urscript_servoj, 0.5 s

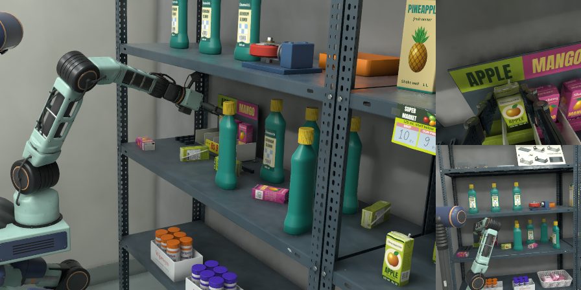R joints 65 26 85 107 -100 28 79, 697 10 140, 92 -2 -40, 1 -100 6, 46. Torso joints 42. Base. Camera -351 -1632 532, 52 82 -25, 85 -53 3
servoj([1.1297, 0.4583, 1.4786, 1.8653, -1.7512, 0.4932, 1.3843])
rq_move(171)
set_torso([0.042])
set_base([0.000, 0.000, 0.0000])

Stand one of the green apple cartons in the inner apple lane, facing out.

servoj([1.1044, 0.4832, 1.4513, 1.9012, -1.8640, 0.5060, 1.4854])
rq_move(174)
